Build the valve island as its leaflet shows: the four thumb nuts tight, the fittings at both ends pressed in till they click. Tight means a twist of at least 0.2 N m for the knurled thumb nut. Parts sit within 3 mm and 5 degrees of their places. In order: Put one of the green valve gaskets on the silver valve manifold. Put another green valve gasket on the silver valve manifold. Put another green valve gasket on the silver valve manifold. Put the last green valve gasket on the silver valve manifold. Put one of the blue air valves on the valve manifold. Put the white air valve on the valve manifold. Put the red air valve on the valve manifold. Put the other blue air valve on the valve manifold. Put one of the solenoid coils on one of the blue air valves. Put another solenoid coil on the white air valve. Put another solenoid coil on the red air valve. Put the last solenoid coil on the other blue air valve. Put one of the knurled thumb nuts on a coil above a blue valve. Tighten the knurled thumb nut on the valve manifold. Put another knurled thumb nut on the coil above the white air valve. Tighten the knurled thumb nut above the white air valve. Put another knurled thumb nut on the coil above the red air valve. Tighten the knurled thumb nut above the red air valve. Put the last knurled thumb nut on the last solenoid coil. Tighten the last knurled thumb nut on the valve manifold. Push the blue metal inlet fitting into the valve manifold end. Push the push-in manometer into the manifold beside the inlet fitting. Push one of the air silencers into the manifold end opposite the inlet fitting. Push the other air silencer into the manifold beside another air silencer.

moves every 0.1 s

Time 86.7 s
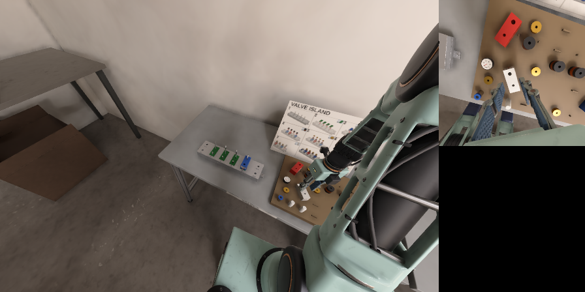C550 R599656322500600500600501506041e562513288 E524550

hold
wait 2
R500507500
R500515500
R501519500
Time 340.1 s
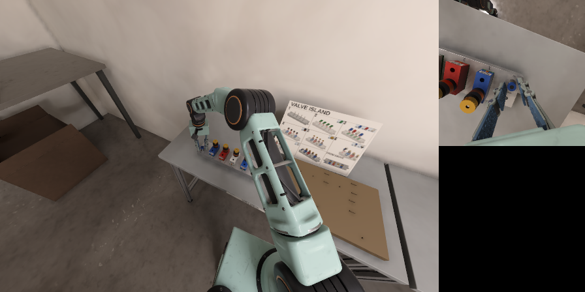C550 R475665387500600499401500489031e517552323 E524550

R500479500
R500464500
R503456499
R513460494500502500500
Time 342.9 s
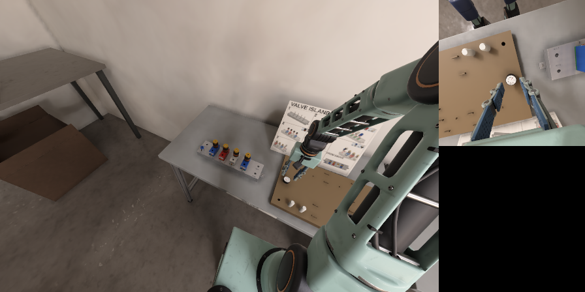C550 R584655337499600499412500548043e567515288 E524550

R501502499
hold
hold
hold
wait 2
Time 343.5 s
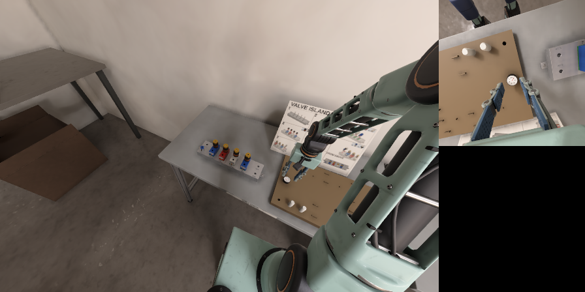C550 R584656337500600499412500548043e567515288 E524550

R499507500
R499515501
R500519500
R500519500
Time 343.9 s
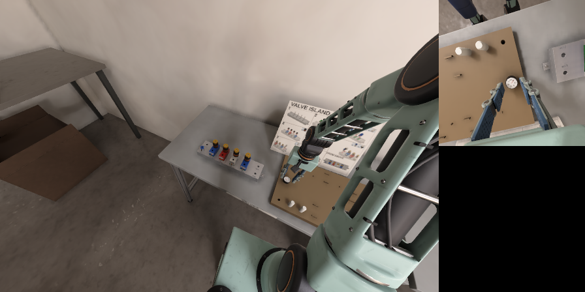C550 R584662337500600499412500548043e569517292 E524550

R500517499
R500513500
R500507500
hold
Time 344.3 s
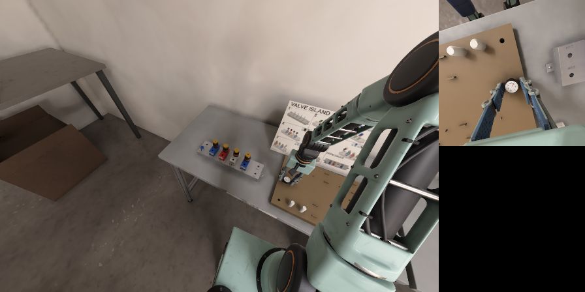C550 R584667337500600499412500548044e570521295 E524550

hold
R500500500500500500479
hold
hold
hold
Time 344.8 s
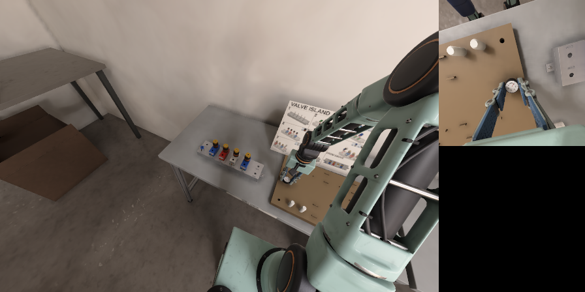C550 R584667337500600499412500548032e570521295 E524550

hold
hold
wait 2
R500489500
R500477500
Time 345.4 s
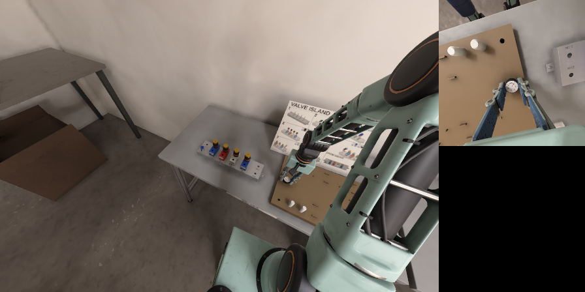C550 R584665337500600499412500548032e569520294 E524550

R499461500
R496452502
R486452508
R474458515
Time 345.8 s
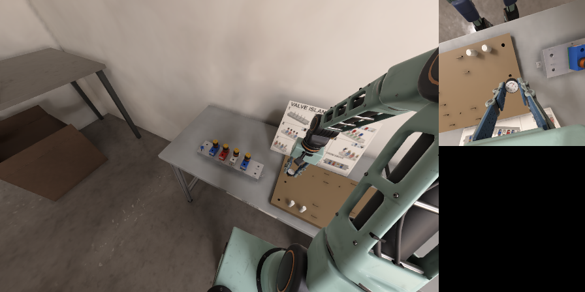C550 R582646338500600500412500548032e563511283 E524550

R463470523
R456484527
R452494529
R450499529
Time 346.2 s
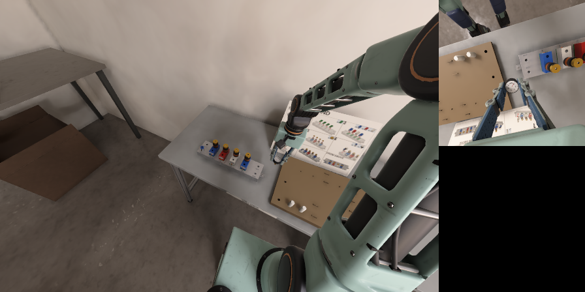C550 R564638349500600499412501548032e555510284 E524550

R451500529
R452500529
R452500529
R452500528
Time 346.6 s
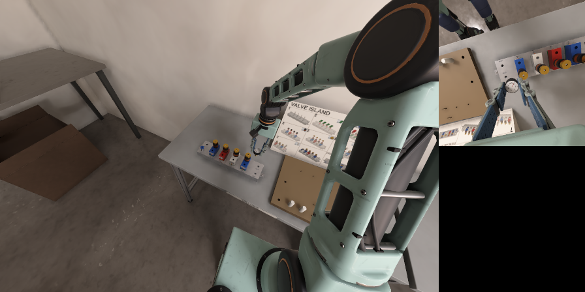C550 R543638361500600498412501548032e548514293 E524550

R451500528
R452500528
R452500529
R453500529
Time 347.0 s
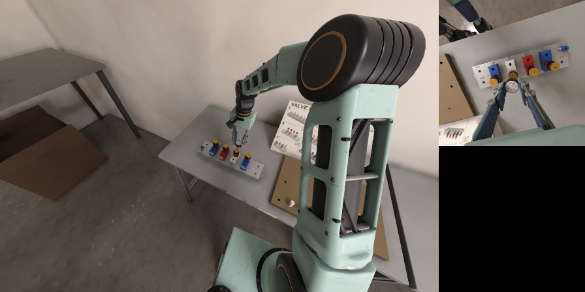C550 R522638374500600498412501548032e540521303 E524550

R452500528
R452500528
R453501528e479527521
R454503527e479530521
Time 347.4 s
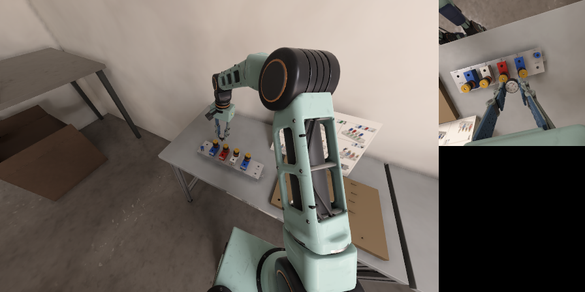C550 R501638386501600498412501548032e530531312 E524550

R458510526
R462517522
R471524517
R480528513
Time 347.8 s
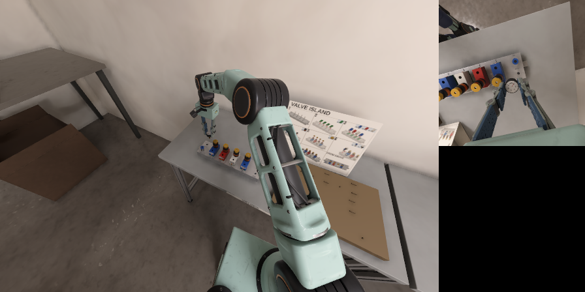C550 R486643395501600498412502548032e520547321 E524550

R488531508
R494530505
R498524502
R499516501
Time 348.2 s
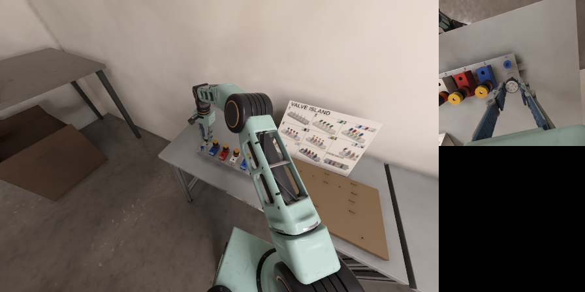C550 R481657398500600499412501548032e517556324 E524550

R500509500
hold
hold
hold
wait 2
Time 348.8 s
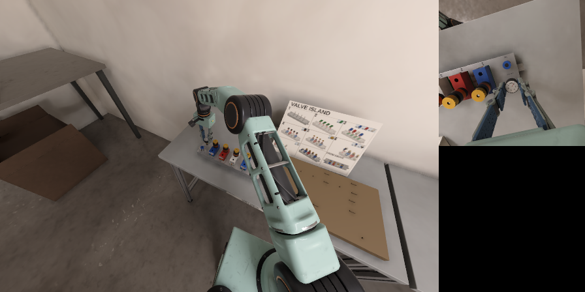C550 R481659398500600499412501548032e517557325 E524550

hold
R500503500
R500507500
R500508500
R500506500
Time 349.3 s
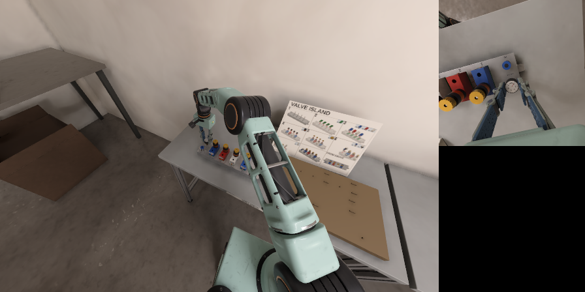C550 R481661398500600499412501548032e516558325 E524550

R500503500
R500501500
hold
hold
R500503500
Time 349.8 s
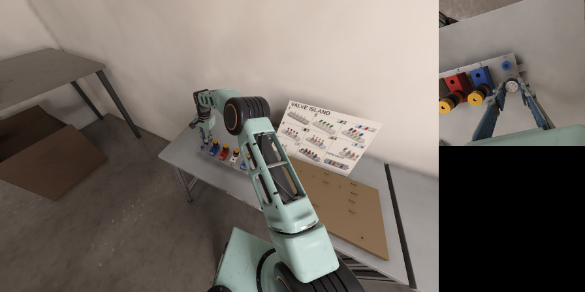C550 R481662398500600499412501548032e516559325 E524550

R500506500
R500507500
R500505500
R500504500
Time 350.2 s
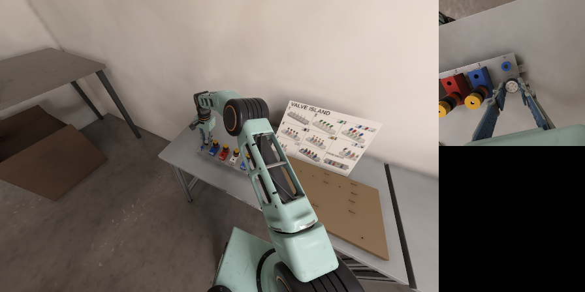C550 R481665398500600499412501548032e516560326 E524550

R500505500
hold
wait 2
R500501500
R500499500
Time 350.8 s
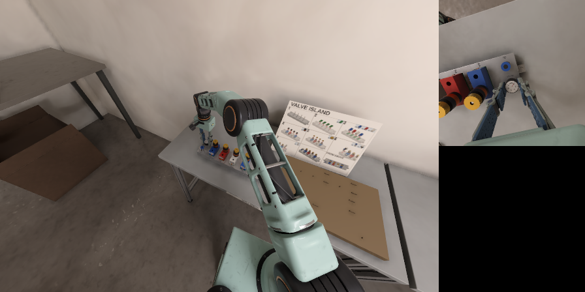C550 R481665398500600499412501548032e516560326 E524550

R500498500
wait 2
R500499500
R500500500500500500515
R500500500500500500510
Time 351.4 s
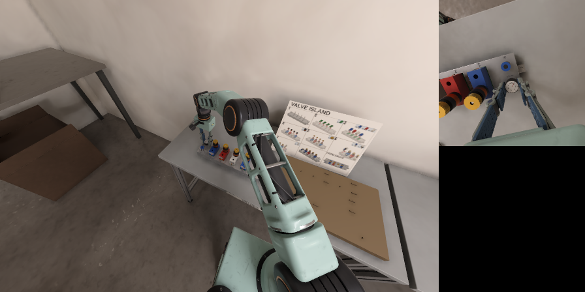C550 R481665398500600499412501548034e516560326 E524550

hold
hold
hold
hold
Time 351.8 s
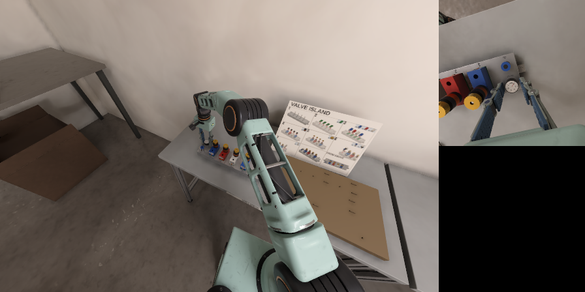C550 R481665398500600499412501548042e516560326 E524550

R500490500
R500478500
R501464500
R502456498
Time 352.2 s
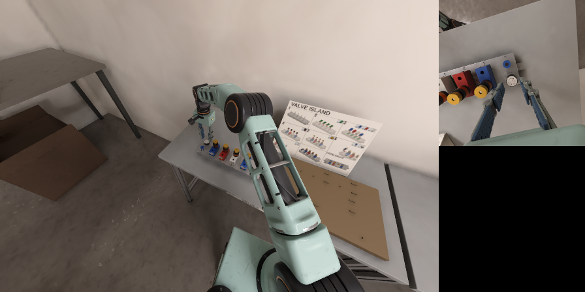C550 R481656398500600499412501548042e517555324 E524550

R511461489
R521473480
R532486471
R538496466500500500497
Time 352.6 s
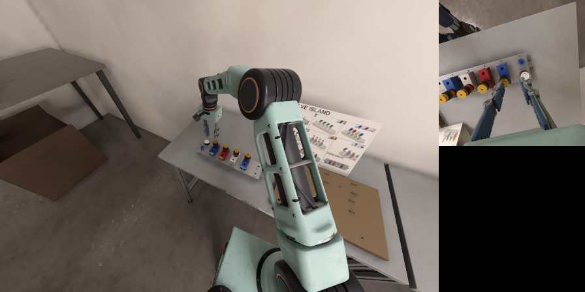C550 R491643388500600500412500548042e523539317 E524550

R541500463
R541500463499500500496
R541500463
R540500463
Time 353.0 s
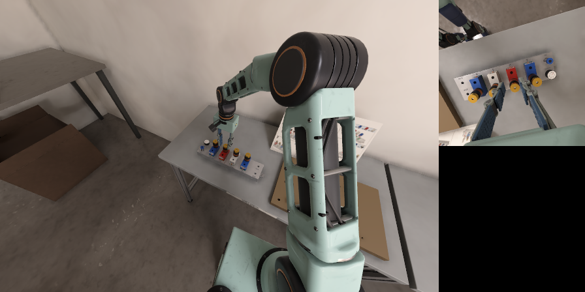C550 R509644372500600500412500548038e533524306 E524550

R541500462
R541500463e521480476
R541500464e520482476
R540500464499500499496e517484476
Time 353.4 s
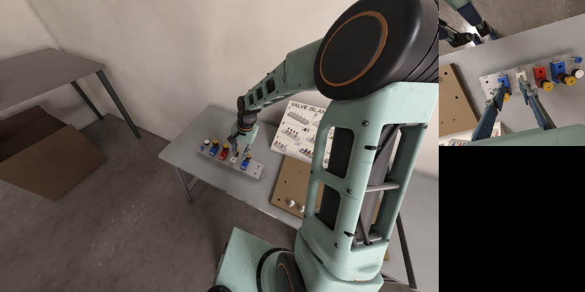C550 R527643356500600500412500548038e542515295 E524550

R541500463e515485474
R541500463499500500496
R541500463
R541500463
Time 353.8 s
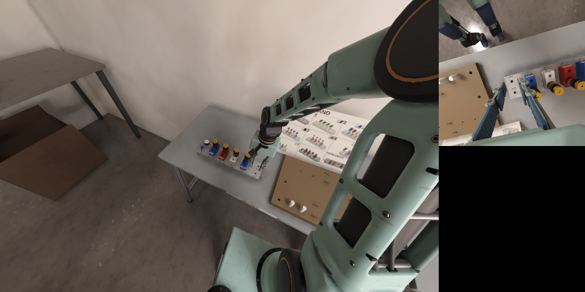C550 R545643340499600500412499548033e548508283 E524550

R541500463
R540501463499500499497
R540502464
R540504464
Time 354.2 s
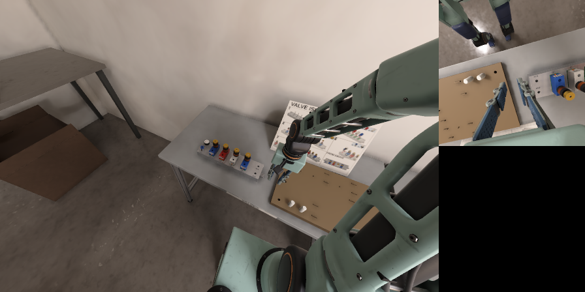C550 R562644324499600500412499548030e552504272 E524550

R540509465
R538515466
R532520471
R524522478
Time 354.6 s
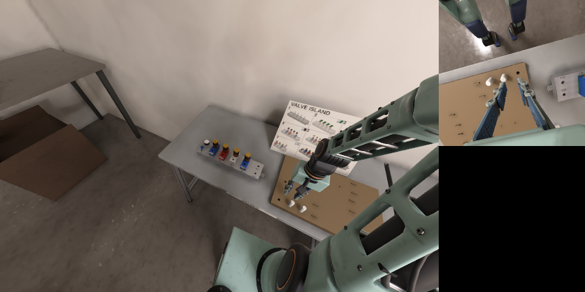C550 R577651311499600500412499548030e558505270 E524550

R516518486
R509513492
R504506496
hold
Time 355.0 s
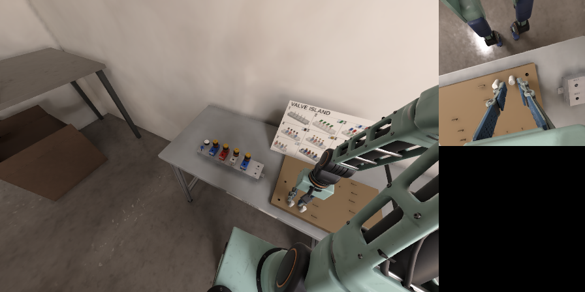C550 R581656307500600500412500548030e563507273 E524550

hold
hold
hold
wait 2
R500507500500500500496
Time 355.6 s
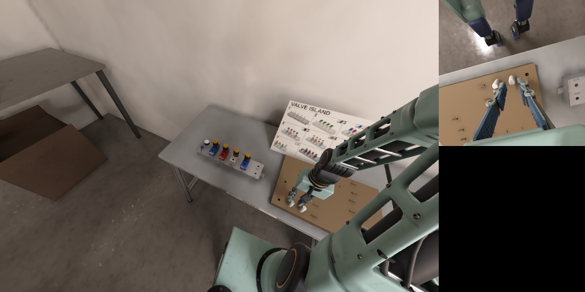C550 R581656307500600499412500548030e563507273 E524550

R500514500
R501518501
R500518501
R500515500
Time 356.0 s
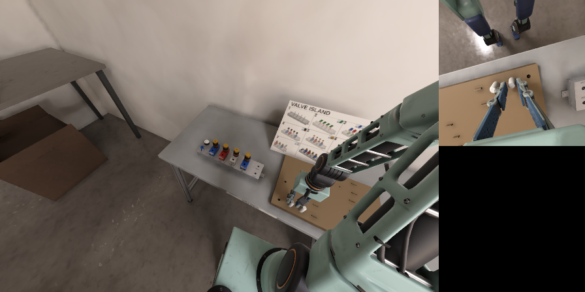C550 R581663308500600499412500548026e567510280 E524550

R500511499
R500506500
hold
R500500500
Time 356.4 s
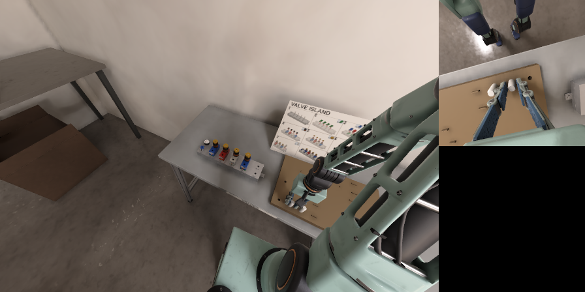C550 R581666308500600499412500548026e568512283 E524550

hold
R500500500500500500483
hold
hold
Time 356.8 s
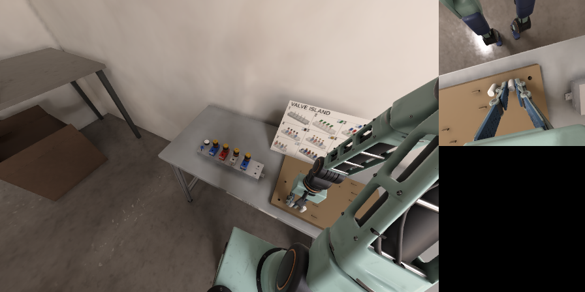C550 R581666308500600499412500548018e568512283 E524550

hold
hold
hold
R500491500
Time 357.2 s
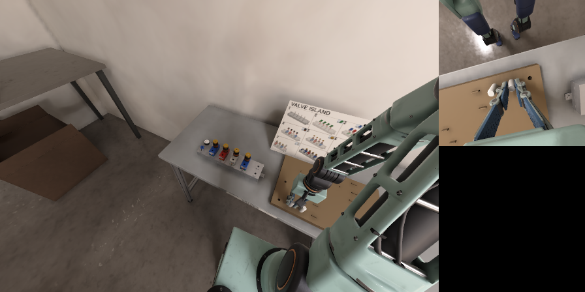C550 R581665307500600499412500548018e568512283 E524550

R500481500
R499468501
R497462505
R489469519
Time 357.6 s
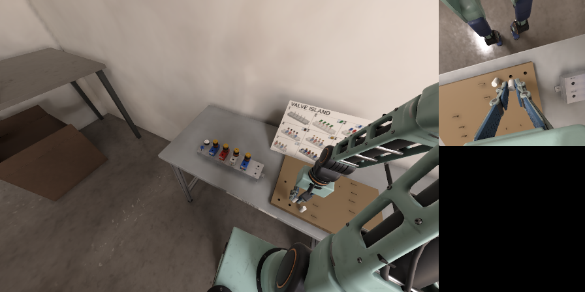C550 R580651310500600500412500548018e561506272 E524550

R482481533
R477492542
R475497545
R475500546
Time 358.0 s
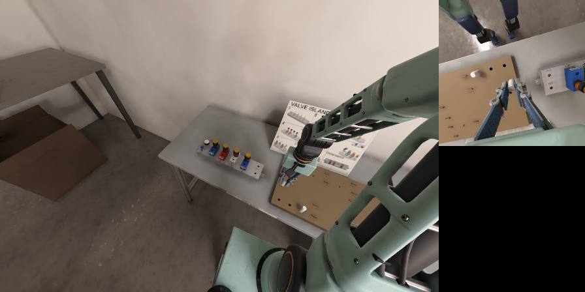C550 R570648327500600498412501548018e557507276 E524550

R476501545
R476500545
R475500545
R476504542
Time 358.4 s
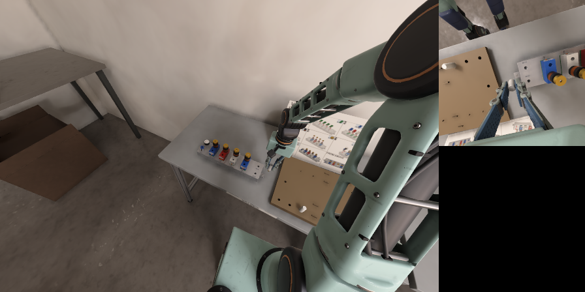C550 R561648345500600499412501548018e555512288 E524550

R480509537
R485515529
R489520520
R494519511
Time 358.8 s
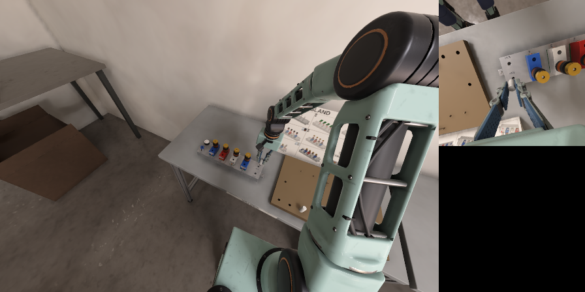C550 R553655358500600499412501548018e553519299 E524550

R498514504
R500507500
hold
hold
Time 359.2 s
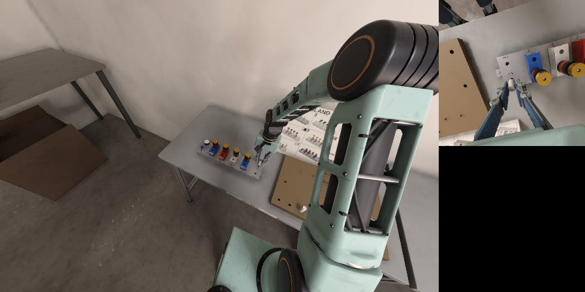C550 R553658358500600499412500548018e553521302 E524550

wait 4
R500504500
R500507500
R500508500
R500506500
